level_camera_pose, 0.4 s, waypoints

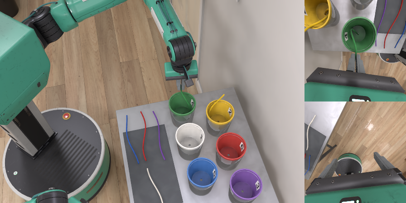R -290 1001 216, 0 100 0, -56 0 -83, 110. L 30 1046 724, -1 100 0, -100 -1 -6, 4. Camera 1996, -6 84 53, 100 7 0
R428750304500600500444500417110 L508762431499600500400499494004

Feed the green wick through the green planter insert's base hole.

R427750304 L508762431499600500400499494022
